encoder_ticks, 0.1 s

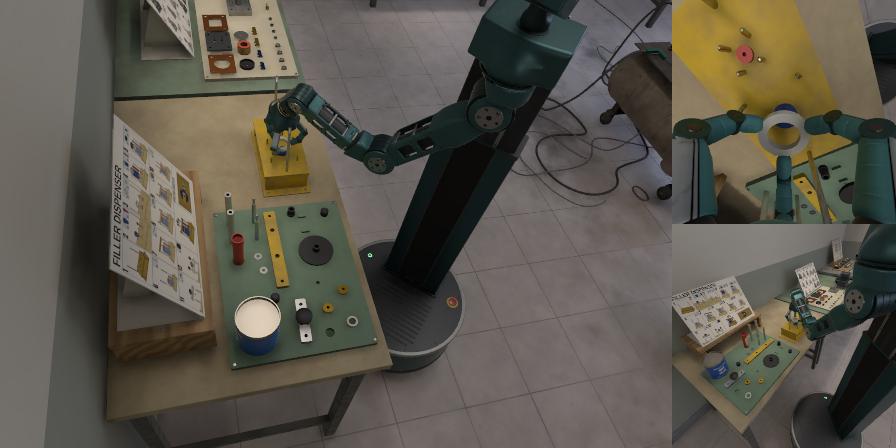R joints 79 32 86 -17 -81 -157, 146 -522 870, -1 -1 -100, 27 96 -1, 51, tips 0 -34 141, 29 17 138, -29 17 138. Torso joints 642. Base. Camera 1084 73 1974, -56 -22 -80, -51 85 13
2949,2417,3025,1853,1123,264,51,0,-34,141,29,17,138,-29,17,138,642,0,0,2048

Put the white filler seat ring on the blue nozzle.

2952,2411,3011,1854,1141,267,36,0,-31,139,24,13,136,-24,13,136,642,0,0,2048
